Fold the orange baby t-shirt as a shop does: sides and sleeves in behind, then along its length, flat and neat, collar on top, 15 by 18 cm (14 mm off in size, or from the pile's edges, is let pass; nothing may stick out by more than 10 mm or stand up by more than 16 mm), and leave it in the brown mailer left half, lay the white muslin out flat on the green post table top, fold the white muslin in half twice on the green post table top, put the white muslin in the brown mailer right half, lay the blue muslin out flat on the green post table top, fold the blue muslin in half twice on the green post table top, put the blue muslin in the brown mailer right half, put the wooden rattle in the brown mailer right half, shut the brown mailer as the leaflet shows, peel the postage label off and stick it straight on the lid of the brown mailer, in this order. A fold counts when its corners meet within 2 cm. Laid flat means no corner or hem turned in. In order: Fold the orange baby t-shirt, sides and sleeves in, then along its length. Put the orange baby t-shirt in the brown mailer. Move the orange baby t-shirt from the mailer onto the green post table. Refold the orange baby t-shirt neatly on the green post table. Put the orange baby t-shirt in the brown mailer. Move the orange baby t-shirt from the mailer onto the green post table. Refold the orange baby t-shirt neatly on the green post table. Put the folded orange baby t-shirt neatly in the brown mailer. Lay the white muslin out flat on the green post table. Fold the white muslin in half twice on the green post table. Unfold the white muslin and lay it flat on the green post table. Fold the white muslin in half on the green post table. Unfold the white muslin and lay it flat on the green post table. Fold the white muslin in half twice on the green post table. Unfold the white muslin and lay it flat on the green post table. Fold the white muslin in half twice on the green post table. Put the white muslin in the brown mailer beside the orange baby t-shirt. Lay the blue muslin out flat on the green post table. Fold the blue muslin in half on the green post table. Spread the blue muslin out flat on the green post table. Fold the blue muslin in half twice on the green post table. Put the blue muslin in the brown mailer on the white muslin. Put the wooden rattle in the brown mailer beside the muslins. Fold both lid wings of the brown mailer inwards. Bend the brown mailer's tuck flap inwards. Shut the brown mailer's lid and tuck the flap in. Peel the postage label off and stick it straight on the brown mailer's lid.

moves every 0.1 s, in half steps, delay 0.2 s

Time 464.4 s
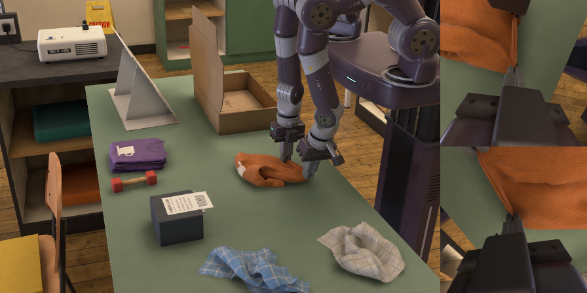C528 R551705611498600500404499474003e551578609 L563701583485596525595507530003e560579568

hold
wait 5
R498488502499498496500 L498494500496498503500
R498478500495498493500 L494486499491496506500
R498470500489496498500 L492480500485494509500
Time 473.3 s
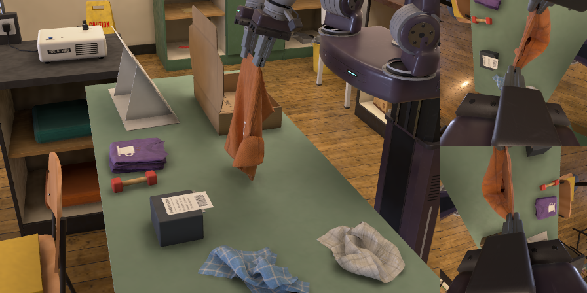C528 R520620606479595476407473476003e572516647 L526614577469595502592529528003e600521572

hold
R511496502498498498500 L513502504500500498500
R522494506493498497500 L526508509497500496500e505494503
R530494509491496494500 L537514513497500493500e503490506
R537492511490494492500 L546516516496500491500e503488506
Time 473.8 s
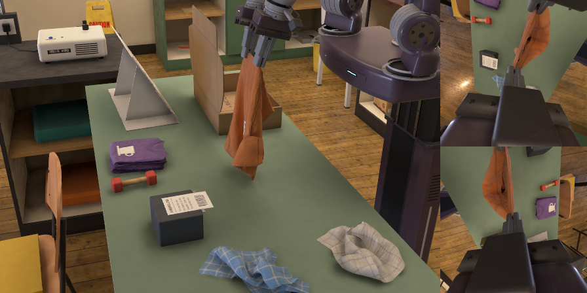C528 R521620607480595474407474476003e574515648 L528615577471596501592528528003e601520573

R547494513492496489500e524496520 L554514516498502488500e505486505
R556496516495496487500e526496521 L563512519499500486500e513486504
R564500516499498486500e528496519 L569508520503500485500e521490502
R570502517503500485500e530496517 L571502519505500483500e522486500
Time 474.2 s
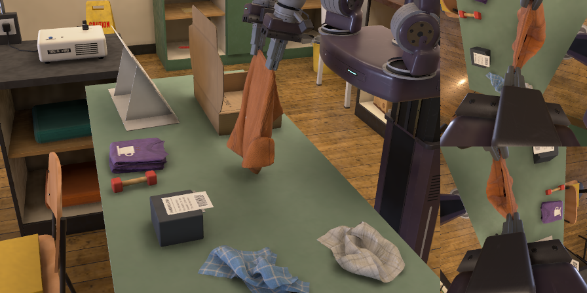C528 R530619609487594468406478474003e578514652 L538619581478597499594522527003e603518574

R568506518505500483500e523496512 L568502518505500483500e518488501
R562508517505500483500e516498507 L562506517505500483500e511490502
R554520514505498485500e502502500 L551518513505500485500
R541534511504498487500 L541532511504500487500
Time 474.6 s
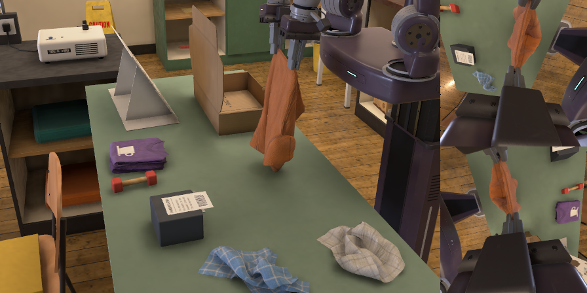C528 R545620613498595469404490474003e584513655 L553620585489599502595510528003e608515574

R525546505502500489500 L528548507504500489500
R511556504503500493500 L513556502503500493500
R494558499502500498500 L493556497501500496500
R478554494 L480554494
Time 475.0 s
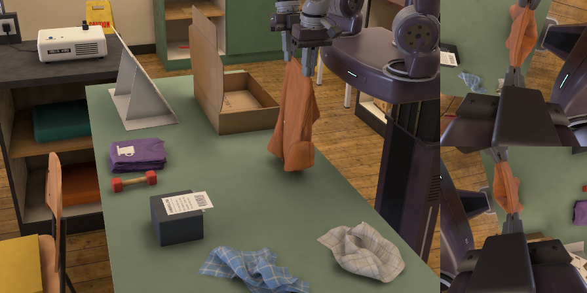C528 R552629615507596471404499473003e577515650 L561629587498600505596501528003e601517576

R468552492 L470552491
R464550491 L463550489
R464548491 L463550489
R464546491 L465548488
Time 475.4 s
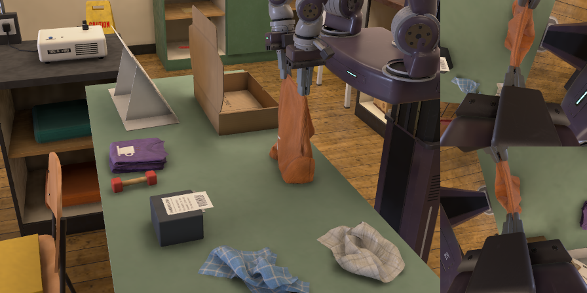C528 R547642613508596472404500473003e563523642 L555641585500600505596499528003e586524577

R464544491 L466546490
R463544489 L464544491
R461542489 L463544489
R459540489 L463542487
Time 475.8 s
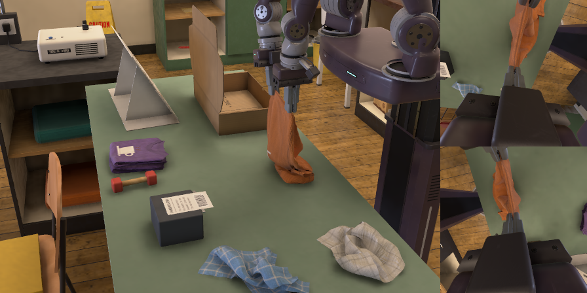C528 R539653611508596472404500473003e551533637 L547652583500600505596499528003e573533577

R459540487 L461542487
R459540487 L459542487
R459540487 L459542487
R459540487 L461540487
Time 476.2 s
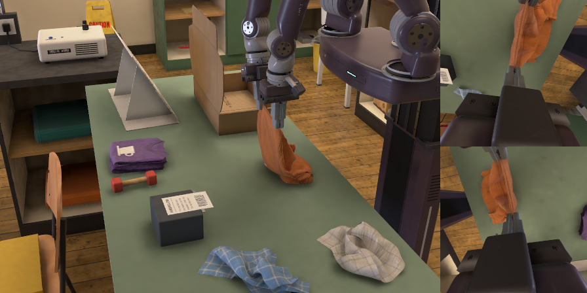C528 R530663609508596472404500473003e542542634 L538662580500600505596499528003e564543575

R457540488 L461540489
R457540486 L459540489500500502500
R457538486 L457540488
R455538486 L459540487
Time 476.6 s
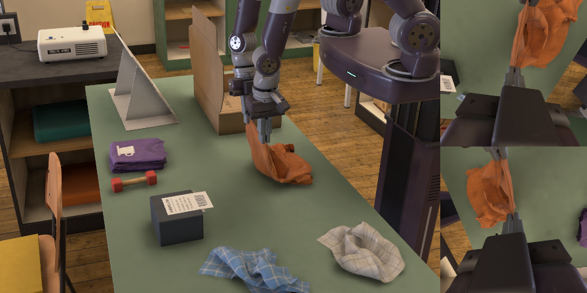C528 R521672606508596472404500473003e535553632 L529672577500600505596499528003e556553573

R455538488 L459538487
R455536488 L459538487
R455536486 L457538488
R455536486 L457538488
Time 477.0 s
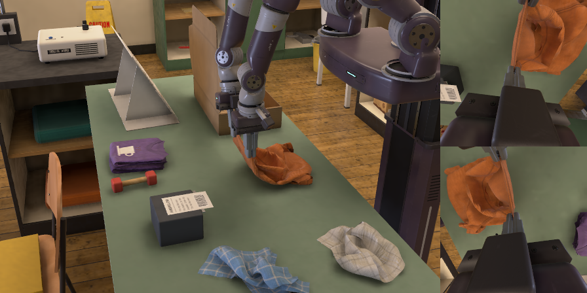C528 R511682603508596472404500473003e529563631 L519682574500600505596499528003e550564571

R453536487 L457538486
R453536487 L457536486
R455536486 L455536488
R455534486 L457536488
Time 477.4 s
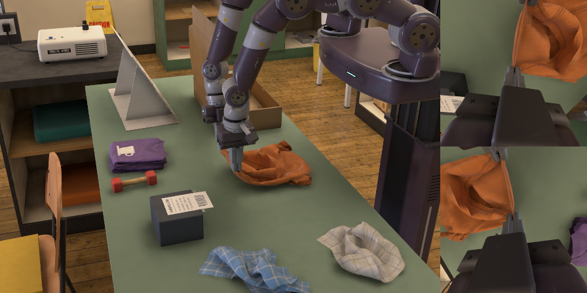C528 R501691600508596472404500473003e524575630 L509691571500600505596499528003e545576569

R457532488 L459532487
R462528491 L463528489
R468520492 L472522491
R477514494 L480516494
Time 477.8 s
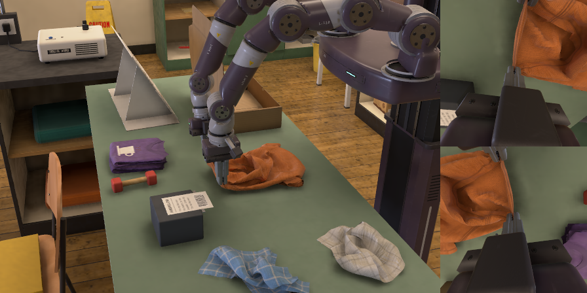C528 R491699597508596472404500473003e522587630 L499699569500600505596499528003e543589568

R487506498 L489506498
Re505518503 L498500500
Re505514505
R502498500
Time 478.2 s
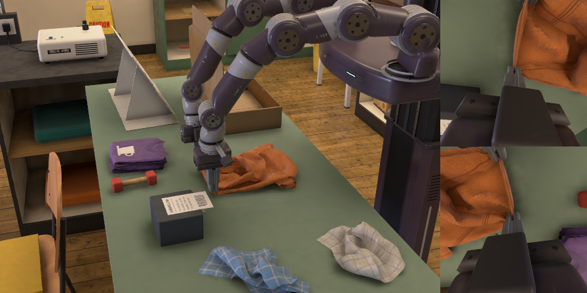C528 R487702596507596472404500473003e522592630 L495702567499600505596499528003e543593567

Re507512503
hold
hold
hold
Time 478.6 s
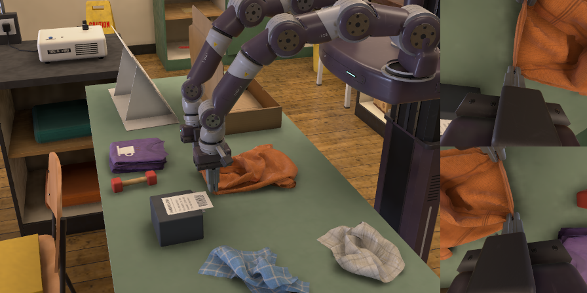C528 R487702596507596472404499473003e523593630 L495702568499600505596500528003e543593567

R500496500500500500510
R498494500500500500529
R498492500
R498486502500500500512
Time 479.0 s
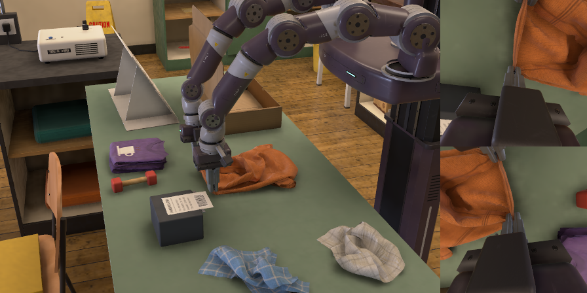C528 R486701596507596472404499473032e523593631 L495702568499600505596500528003e543593567

R500468508
R501450516500500500510
R502438522
R504436524500500498506
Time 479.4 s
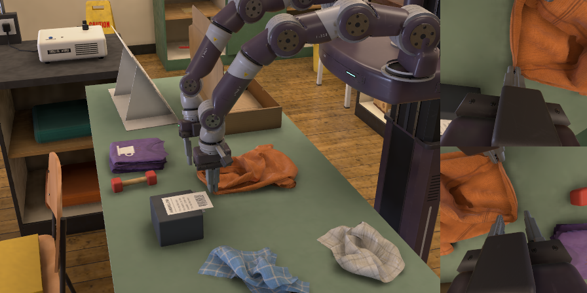C528 R485695598507596472404499473054e522586632 L495702567499600505596499528003e543593567

R502446520
R503462514
R501480506
R502492502
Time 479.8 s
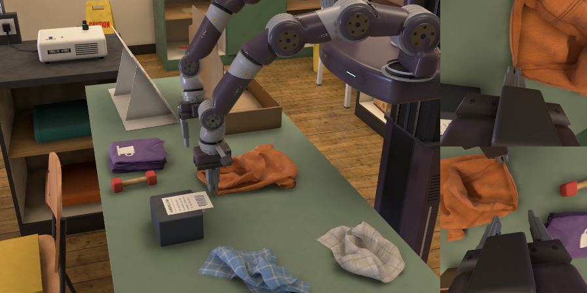C528 R486684602507596472404500473060e523575635 L495702568499600505596500528003e543593567

hold
hold
hold
R502498498498500502500
R498496490495500505500
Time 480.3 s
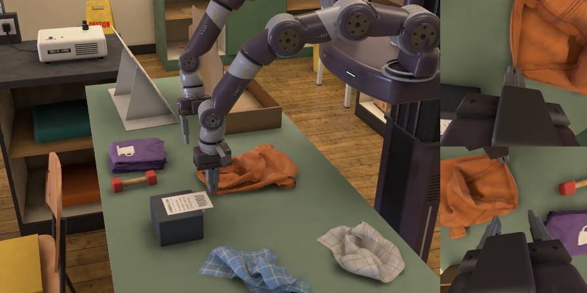C528 R486683603508596472404500473060e523575635 L495702568499600505596500528003e543593567

R494492481491500508500
R491488471488500510500
R485484466487500515500
R477480464483500519500
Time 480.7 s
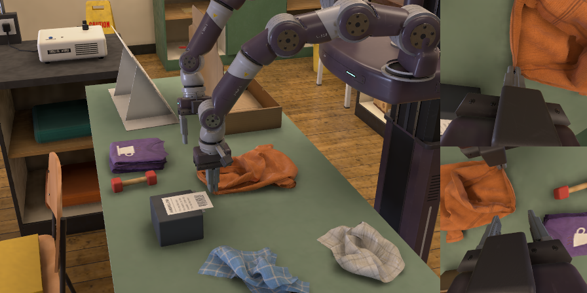C528 R484682598503594466404493473060e524574634 L495702568499600505596500528003e543593567

R471476465484502523500
R466474472489504527500
R464476480493508530500
R466478492500510531500
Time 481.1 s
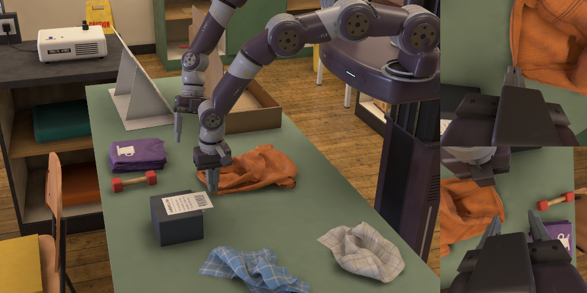C528 R477677591486589456406474476060e526572633 L495702568499600505596500528003e543593567

R471480508507510527500
R478486524513512524500
R491494538519514517500
R507498546526512509500
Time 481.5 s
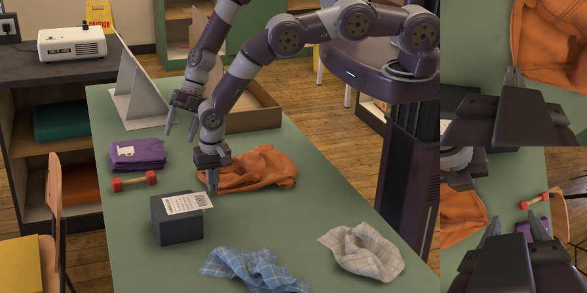C528 R470674592465586462412456482060e530570633 L495702567499600505596500528003e543593567

R524504550531510500500
R543510553531510492500e490468481
R561514552530506484500e504480487
R585518553530504474500e512486490
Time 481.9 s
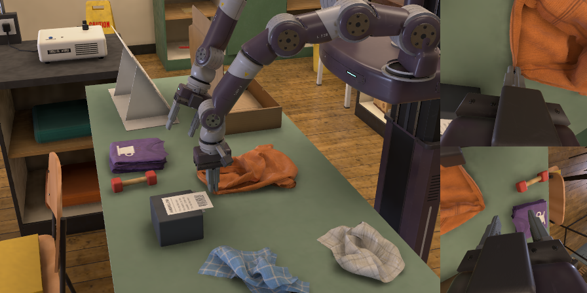C528 R473674602460590482412457481060e530564630 L495702567499600505596500528003e543593567

R605518547526502465500e515488491
R601510528518498464500e513488492
R584504513511496470500e509490492
R572502505505498473500e505494493
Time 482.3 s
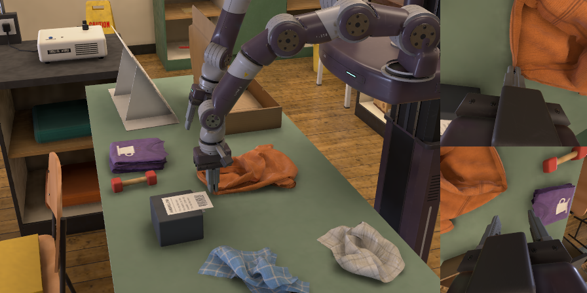C528 R490677610479598498405479476060e533560628 L495702568499600505596500528003e543593567

R561500501502498477500e503496495
R548498497501496482500e504498497
R536498497499498486500e502500498
R520498498499500492500e500502500
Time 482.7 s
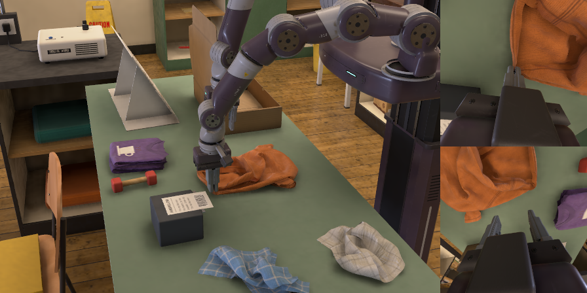C528 R503677610496600500404496473060e535558627 L495702567499600505596500528003e543593567

R508498500499500496500
R502498502
hold
hold
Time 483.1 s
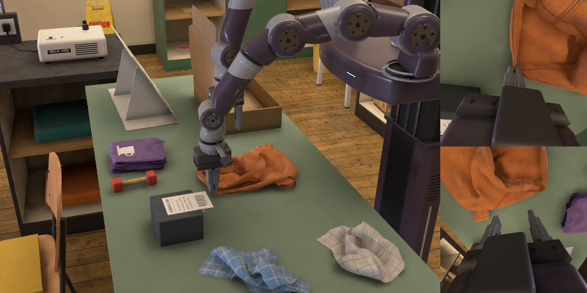C528 R506677610500600500404500473060e535558627 L495702567499600505596500528003e543593567

R502500500500506500500
R502500498500512500497 L502498500502500502500
R501502496500516500500 L502498500504500501500
R499504496500522502500 L504498499504500501500
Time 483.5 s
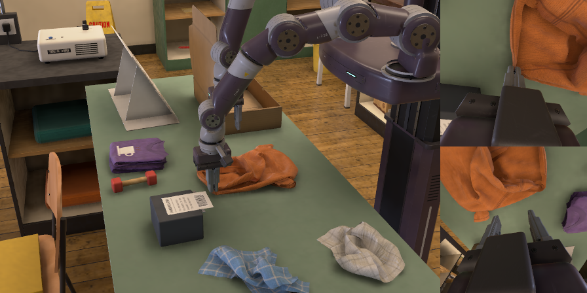C528 R506677610500600500403500478057e535559627 L495702567498600506596500528003e543593567

R499504496500526502500 L504498499506500501500
R501504494500528500500 L502498502506500501500
R499504494500528500500 L502498502506500501500
R499502496500528500497 L502498502507500503500
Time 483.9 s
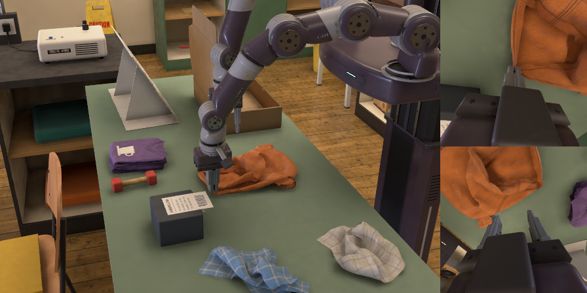C528 R505679609500600500400500497057e534560626 L495702567498600510596499528003e543593566

R501504496500530500500
R501504494500530500495 L502496500504500501500
R499504494500528500500 L502496500506500501500
R499504494500528502500 L502498500507500503500
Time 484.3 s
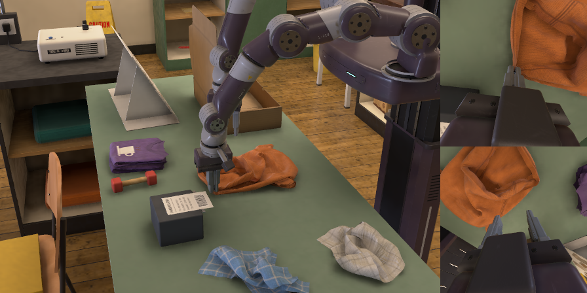C528 R505680607500600500402500519052e534561625 L495702567496599514596500528003e543593564

R499504496500528502500 L502498502507500503500
R501506496500528500500 L502496502506500501500
R501506494500528500500 L502498500506500501500
R499506494500528500496 L502498500506500501500
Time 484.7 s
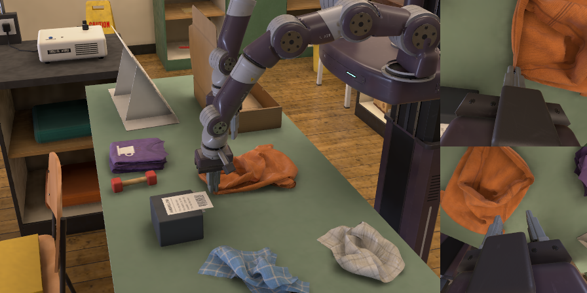C528 R504681606500600500409500541052e534563624 L495702567495598518596500528003e543593562

R499506494500530500500 L502498502505500503500
R501506494500530500500 L502498502505500503500
R501506494500528500500 L502496502506500501500
R500506492500528502500 L502496500506500501500
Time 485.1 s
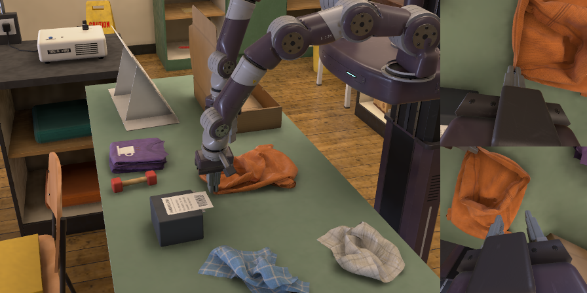C528 R504683605500600500420500560048e533565623 L495702567493597522596500528003e544593561

R498508490498528502500 L502498500504500501500
R498508490498528500496 L502498500504500501500
R500508492500530500500 L502498502506500501500
R500508490500530500500 L502498502507500503500
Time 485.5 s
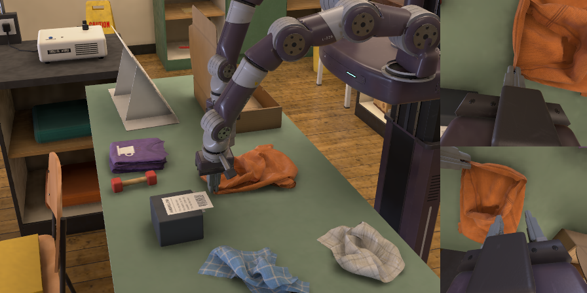C528 R503685602500600500435500576044e533568622 L495702567493596526596500528003e544593559

R500508488500528500500 L502498500505500503500
R500510490500528500500 L502496500504500501500
R500512492500528502500 L502498502506500501500
R498514490500528502497 L502498502506500501500
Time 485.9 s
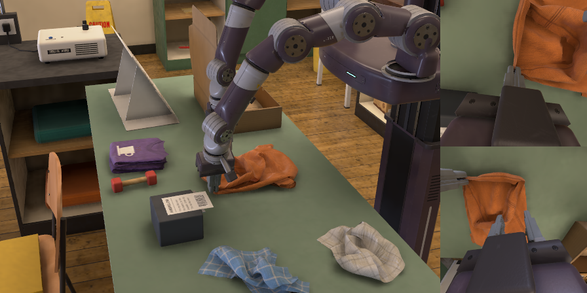C528 R503688600501600500454500589044e533571620 L495701567491595530596500528003e544594558

R500516492500528500500 L502498502504500501500
R501518494498528500500 L502498502504500501500
R504522497498526500500 L502496502504500501500
R502526498500522500500 L502496502504500501500
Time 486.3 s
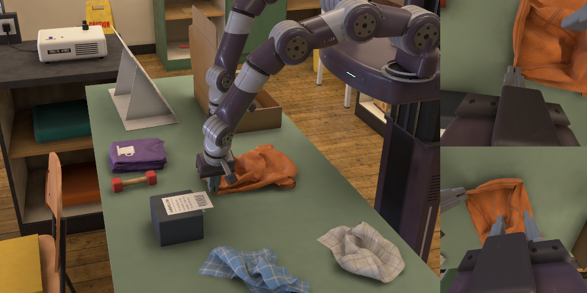C528 R503691598500600500475500597041e533575619 L495702567491594534596499528003e545595556

R502536498500514500500
R502544500
R502540502
R502530502
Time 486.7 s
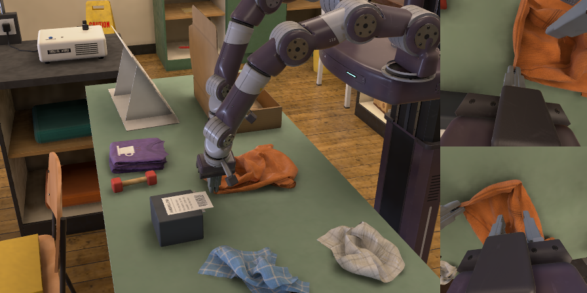C528 R503700597501600500486500599041e532583618 L495701567490593536596499528003e545595556

R502516500
hold
hold
R500498502500500502497
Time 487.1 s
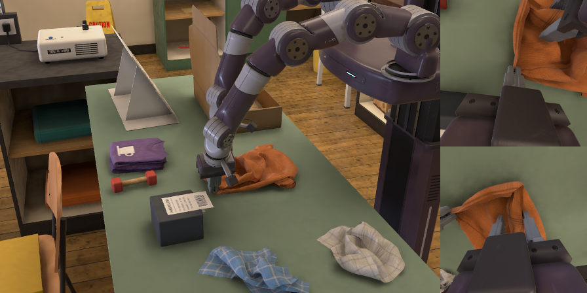C528 R503704597501600500486500599041e531587617 L495701567490593536596499528003e545595556

hold
R502498502
hold
hold
hold
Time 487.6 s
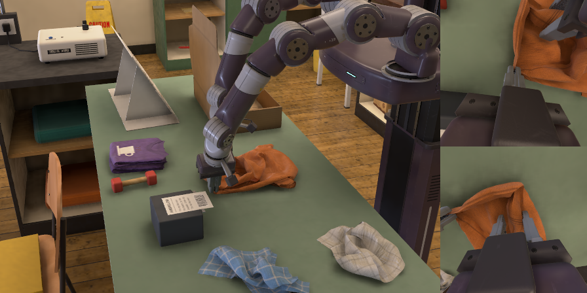C528 R503704597500600500486500599038e532587617 L495701567490593536596499528003e545595556

R502496502500500500503
hold
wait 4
R502498502500500500493
hold
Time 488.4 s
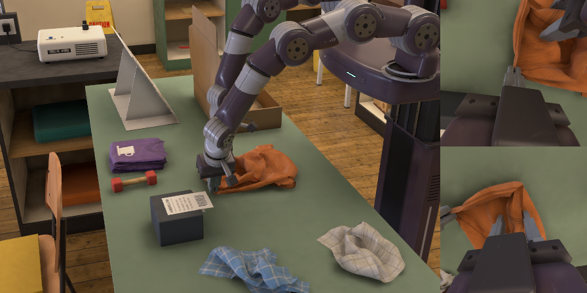C528 R503704597500600500486500599041e532586617 L495701567490593536596499528003e545595556

hold
hold
R500498502500500500494
hold
hold
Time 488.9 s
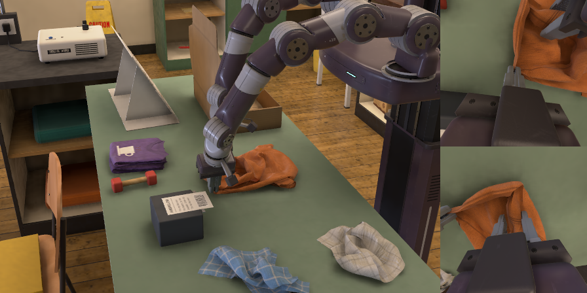C528 R503704597500600500486500599028e532586617 L495701567490593536596499528003e545595556

hold
R502500502498500500493
hold
R502498502500500500500
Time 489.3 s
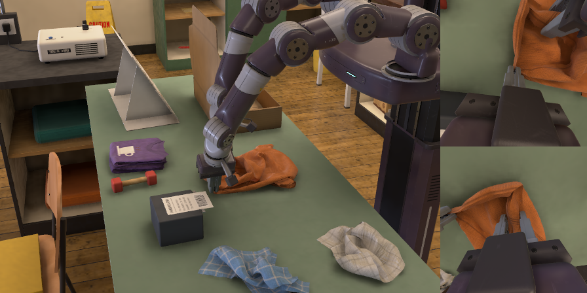C528 R503704597500600500486500599021e531586618 L495701567490593536596499528003e545595556

hold
R502498500500500500493
hold
hold
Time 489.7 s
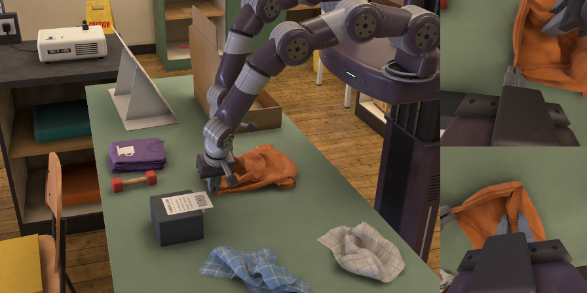C528 R503704597500600500486500599014e531586618 L495701567490593536596499528003e545595556

hold
R500498502500500500495
hold
hold
hold
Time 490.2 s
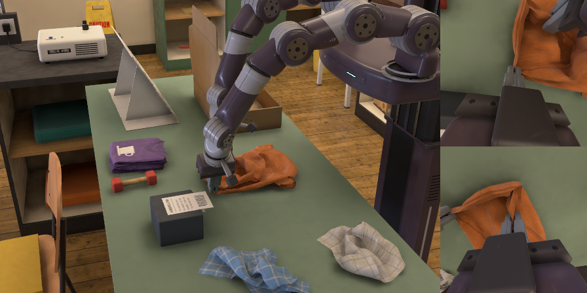C528 R503704597500600500486500599008e531586618 L495701567490593536596499528003e545595556

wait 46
R502498502500500500495
hold
hold
hold
hold
hold
hold
hold
hold
hold
hold
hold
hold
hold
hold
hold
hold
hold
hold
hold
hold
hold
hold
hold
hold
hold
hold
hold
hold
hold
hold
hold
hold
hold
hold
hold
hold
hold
R497484505500498500500 L504488499496500499500
R491468508500496500500 L507476495491500498500
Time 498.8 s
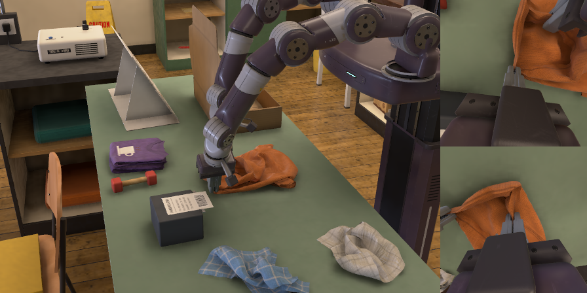C528 R503704597500600500486500599006e531586618 L495701567490593536596499528003e545595556

R488454510500496500500 L513464492487500496500
R484442513500494500500 L516456489483500495500
R490436512500494500500 L522448486480500494500
R498434511500494500500 L529440482480502494500
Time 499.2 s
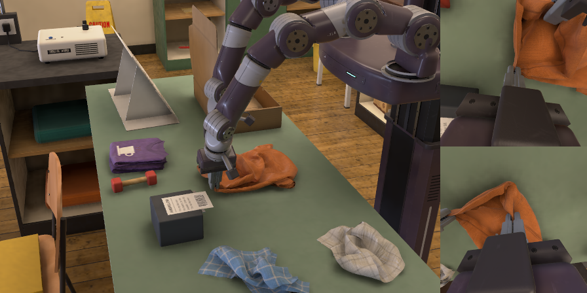C528 R500696599500600500483500599006e531578620 L497696565491595529596500528003e545585558

R502434510500494500500 L539436478482502493500
R505436507502494500500 L544436475482500491500
R509438506502494500500 L548436475482500491500
R509438506500494500500 L548434477482500493500
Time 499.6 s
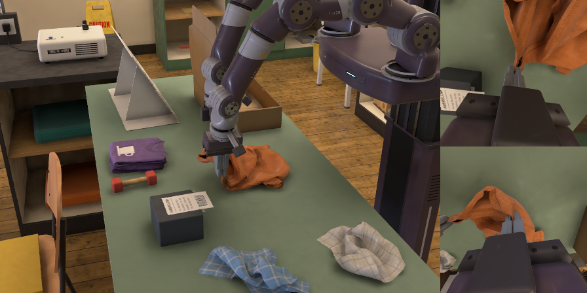C528 R499682601500600499478501598006e533566623 L504683561495599515596501528003e548569560

R511436506500494500500 L547432481482500493500
R513434504 L544432486485502495500
R519432503500498500500 L539432491489502498500
R525430503498498502500 L538430495496500501500
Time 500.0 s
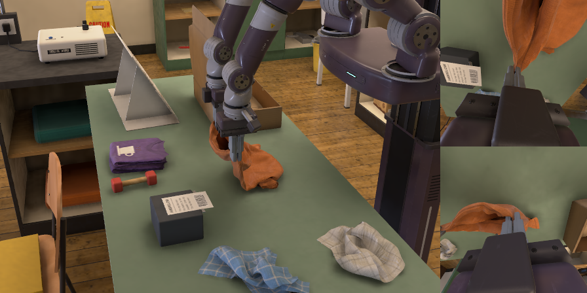C528 R501668602499600499474500597006e538554626 L514668556498600503596501528003e556553561

R531430502497500505500 L536428495498500502500
R535428502 L534428496499500504500
R535426504498500502500 L532426498499500504500
R533426504496500503500 L528426499499500504500
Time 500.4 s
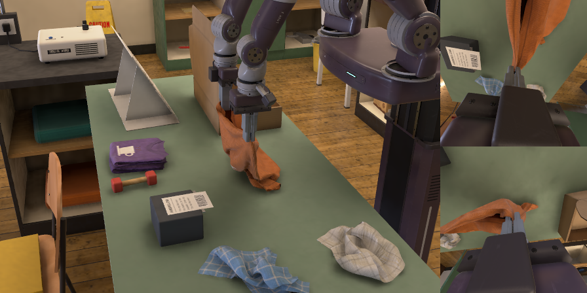C528 R507653603496600498473501596006e547540629 L521653555496600499596504528003e567539562

R527426503497500505500 L524426499499500504500
R521426502497500505500 L522424498499500504500
R519426503495500505500 L520422496499500506500
R517426503495500505500 L518424497499500506500
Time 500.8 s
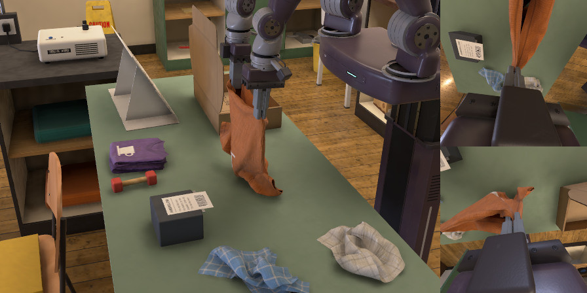C528 R513637603493600495473503596006e559529635 L527637554491600498596509528003e580527564

R514428501495500505500 L514430499497500507500
R513436502495500505500 L512436500497500507500
R509450502497500505500 L510448498499500504500
R506464501 L508462499500500502500
